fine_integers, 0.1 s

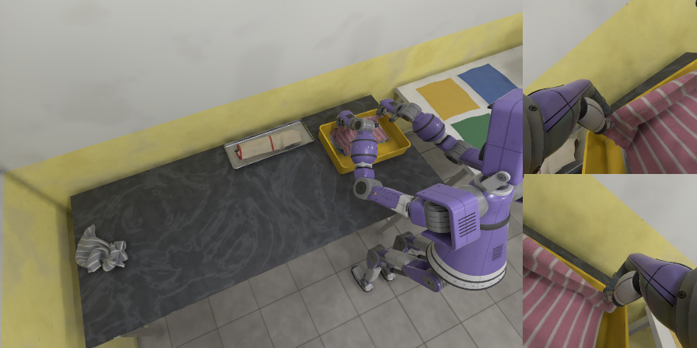R 678 -119 122, 25 -2 -97, 97 -6 25, 0, tips 15 39 125, 20 51 126, 4 49 125, -12 46 122. L 691 101 123, 25 -2 -97, -97 6 -26, 0, tips 10 -41 123, 18 -51 125, 3 -52 126, -13 -47 122. Base. Camera -24 880 1308, 45 -19 -87, -40 -92 0
67824,-11854,12244,21413,20178,2575,0,1458,3925,12468,1970,5070,12568,410,4911,12498,-1235,4649,12177,69114,10093,12337,-20243,21492,-2794,0,1002,-4129,12291,1820,-5126,12483,253,-5235,12618,-1252,-4713,12204,0,0,0

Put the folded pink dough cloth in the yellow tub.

66226,-11757,10580,21455,20216,2504,0,1816,6506,11358,1939,3419,11863,513,4204,12114,-1235,4727,12177,67474,10191,10763,-20208,21601,-2724,0,1799,-6282,11370,1989,-3801,11910,452,-4304,12087,-1250,-4743,12199,1,7,0
